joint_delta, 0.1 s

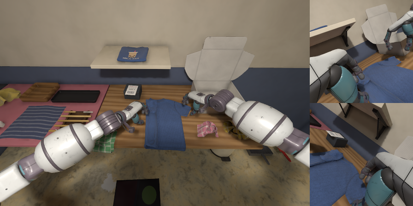R joints 58 49 -54 96 46 -39 21, 784 -214 886, 21 14 -97, 89 39 25, 60, tips 21 18 153, 30 98 155, 5 98 154. L joints 47 44 -52 111 19 -37 48, 699 67 897, 32 -33 -89, -85 31 -42, 36, tips 21 -30 153, 30 -86 155, 6 -86 154. Torso joints 525. Base. Head 0 43. Camera 164 0 1504, 73 0 -68, 0 -100 0

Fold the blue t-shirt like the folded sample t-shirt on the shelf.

R506473515468453459550501t500500500i500500500m500500500 L516525465520526524451501t500500500i500500499m500500500 E499500
